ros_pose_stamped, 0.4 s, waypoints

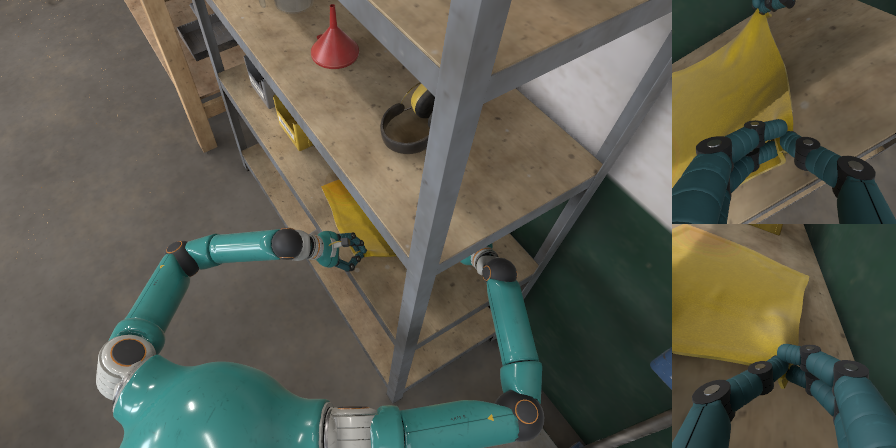R 737 -375 590, 72 43 -54, 66 -67 35, 0, tips 0 -5 142, 12 2 143, -12 8 146. L 615 -141 591, 42 -62 -66, -91 -27 -32, 0, tips 0 5 143, 12 -5 144, -12 -11 146. Camera -5 -294 1737, 51 17 -84, 26 -97 -4
right_pose: {position: {x: 0.7371, y: -0.3747, z: 0.5904}, orientation: {x: -0.778, y: -0.408, z: -0.477, w: 0.024}}
right_gripper: {position: 0.0000}
right_thumb: {thumb_x: 0.0000, thumb_y: -0.0049, thumb_z: 0.1423}
right_index: {index_x: 0.0115, index_y: 0.0025, index_z: 0.1433}
right_middle: {middle_x: -0.0115, middle_y: 0.0080, middle_z: 0.1459}
left_pose: {position: {x: 0.6150, y: -0.1406, z: 0.5914}, orientation: {x: 0.691, y: -0.595, z: 0.397, w: 0.108}}
left_gripper: {position: 0.0000}
left_thumb: {thumb_x: 0.0000, thumb_y: 0.0051, thumb_z: 0.1427}
left_index: {index_x: 0.0115, index_y: -0.0053, index_z: 0.1444}
left_middle: {middle_x: -0.0115, middle_y: -0.0108, middle_z: 0.1460}

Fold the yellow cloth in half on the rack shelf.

right_pose: {position: {x: 0.6901, y: -0.4047, z: 0.6301}, orientation: {x: -0.769, y: -0.390, z: -0.506, w: 0.018}}
right_thumb: {thumb_x: 0.0000, thumb_y: 0.0055, thumb_z: 0.1369}
right_index: {index_x: 0.0115, index_y: -0.0045, index_z: 0.1403}
right_middle: {middle_x: -0.0115, middle_y: -0.0048, middle_z: 0.1401}
left_pose: {position: {x: 0.5704, y: -0.1717, z: 0.6298}, orientation: {x: 0.674, y: -0.598, z: 0.417, w: 0.122}}
left_thumb: {thumb_x: 0.0000, thumb_y: 0.0023, thumb_z: 0.1418}
left_index: {index_x: 0.0115, index_y: -0.0040, index_z: 0.1446}
left_middle: {middle_x: -0.0115, middle_y: -0.0046, middle_z: 0.1441}
